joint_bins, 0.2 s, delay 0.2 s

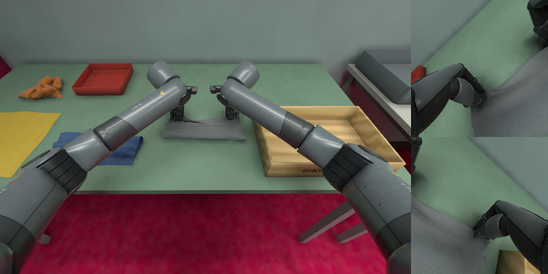R joints 55 29 -50 76 39 -76 50, 694 -95 24, -18 1 -98, 98 -2 -18, 0, tips 15 41 125, 24 53 126, 6 53 125, -13 48 121. L joints 52 30 -46 78 39 -77 46, 690 103 26, -18 -1 -98, -98 2 18, 0, tips 16 -37 125, 24 -50 125, 6 -49 126, -13 -48 121. Torso joints 585. Base. Head 0 49. Camera 128 0 537, 66 0 -75, 0 -100 0

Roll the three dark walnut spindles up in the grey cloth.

124 131 127 134 119 134 133 110 129 123 128 128 133 128 128 133 128 127 129 126 124 130 127 135 119 133 134 107 128 132 128 128 125 127 128 126 127 128 126 127 128 128 128 128 128 128
